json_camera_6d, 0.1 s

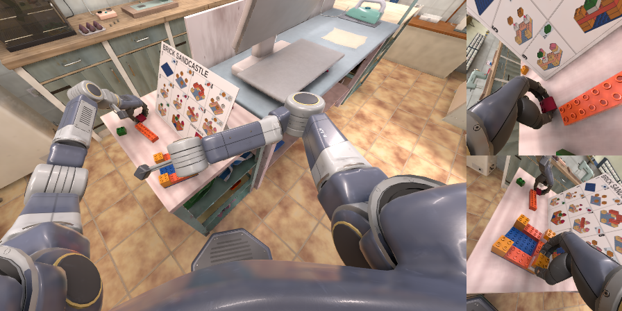R -154 30 540, -1 53 85, -42 -77 48, 25, tips 17 26 124, 23 67 125, 6 66 125, -10 42 56, -22 41 51. L -436 -181 735, -21 41 89, -55 71 -45, 26, tips 15 -26 124, 23 -68 125, 6 -68 125, -10 -40 65, -21 -39 59. Base. Camera 1389, 0 -54 -84
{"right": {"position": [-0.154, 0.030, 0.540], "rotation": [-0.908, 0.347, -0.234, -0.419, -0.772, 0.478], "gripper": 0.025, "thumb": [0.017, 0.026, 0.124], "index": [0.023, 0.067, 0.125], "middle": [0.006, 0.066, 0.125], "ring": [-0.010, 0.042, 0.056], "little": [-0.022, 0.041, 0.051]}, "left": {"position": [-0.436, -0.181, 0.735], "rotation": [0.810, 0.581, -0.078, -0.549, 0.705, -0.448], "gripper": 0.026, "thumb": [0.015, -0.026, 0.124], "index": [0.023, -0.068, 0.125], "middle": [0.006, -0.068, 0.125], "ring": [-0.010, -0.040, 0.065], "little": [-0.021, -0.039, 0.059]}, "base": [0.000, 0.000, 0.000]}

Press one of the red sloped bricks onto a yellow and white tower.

{"right": {"position": [-0.152, 0.040, 0.553], "rotation": [-0.908, 0.349, -0.230, -0.418, -0.768, 0.486], "gripper": 0.010, "thumb": [0.019, 0.061, 0.109], "index": [0.021, 0.048, 0.119], "middle": [0.005, 0.049, 0.117], "ring": [-0.010, 0.043, 0.056], "little": [-0.021, 0.041, 0.051]}, "left": {"position": [-0.436, -0.182, 0.735], "rotation": [0.810, 0.581, -0.079, -0.549, 0.705, -0.448], "gripper": 0.011, "thumb": [0.020, -0.065, 0.107], "index": [0.021, -0.048, 0.118], "middle": [0.006, -0.049, 0.117], "ring": [-0.010, -0.040, 0.062], "little": [-0.020, -0.039, 0.056]}, "base": [0.000, 0.000, 0.000]}
